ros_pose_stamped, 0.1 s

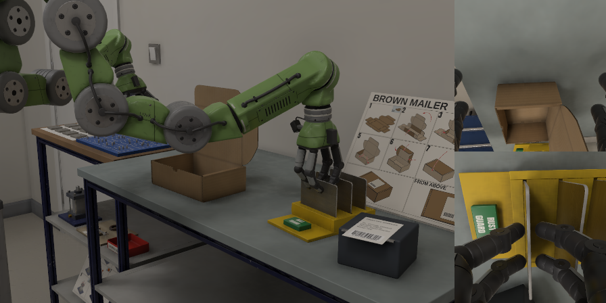R 549 -402 97, 6 -1 -100, 99 -13 7, 9, tips 18 -12 146, 18 13 146, -18 13 146, -18 -13 146. L 503 274 154, 9 -37 -92, 100 2 9, 126, tips 19 74 146, 18 -74 147, -18 -74 146, -18 74 147. Base. Camera -387 -1193 462, 63 74 -23, 76 -64 -1
right_pose: {position: {x: 0.5489, y: -0.4024, z: 0.0966}, orientation: {x: 0.750, y: 0.661, z: 0.022, w: 0.024}}
right_gripper: {position: 0.0089}
right_thumb: {thumb_x: 0.0183, thumb_y: -0.0122, thumb_z: 0.1456}
right_index: {index_x: 0.0184, index_y: 0.0127, index_z: 0.1458}
right_middle: {middle_x: -0.0184, middle_y: 0.0127, middle_z: 0.1458}
right_ring: {ring_x: -0.0184, ring_y: -0.0126, ring_z: 0.1458}
left_pose: {position: {x: 0.5027, y: 0.2740, z: 0.1541}, orientation: {x: 0.691, y: 0.696, z: -0.102, w: 0.168}}
left_gripper: {position: 0.1261}
left_thumb: {thumb_x: 0.0188, thumb_y: 0.0743, thumb_z: 0.1461}
left_index: {index_x: 0.0184, index_y: -0.0743, index_z: 0.1468}
left_middle: {middle_x: -0.0184, middle_y: -0.0738, middle_z: 0.1464}
left_ring: {ring_x: -0.0184, ring_y: 0.0743, ring_z: 0.1466}
base: {forward: 0.0000, left: 0.0000, turn_left: 0.000}

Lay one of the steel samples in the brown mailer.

right_pose: {position: {x: 0.5488, y: -0.4024, z: 0.0970}, orientation: {x: 0.750, y: 0.661, z: 0.022, w: 0.025}}
right_gripper: {position: 0.0052}
right_thumb: {thumb_x: 0.0183, thumb_y: -0.0093, thumb_z: 0.1466}
right_index: {index_x: 0.0184, index_y: 0.0095, index_z: 0.1468}
right_middle: {middle_x: -0.0184, middle_y: 0.0095, middle_z: 0.1468}
right_ring: {ring_x: -0.0184, ring_y: -0.0095, ring_z: 0.1467}
left_pose: {position: {x: 0.5024, y: 0.2740, z: 0.1541}, orientation: {x: 0.691, y: 0.696, z: -0.102, w: 0.168}}
left_thumb: {thumb_x: 0.0188, thumb_y: 0.0742, thumb_z: 0.1462}
left_index: {index_x: 0.0184, index_y: -0.0741, index_z: 0.1465}
left_middle: {middle_x: -0.0184, middle_y: -0.0742, middle_z: 0.1463}
left_ring: {ring_x: -0.0184, ring_y: 0.0736, ring_z: 0.1461}
base: {forward: 0.0002, left: 0.0000, turn_left: 0.000}
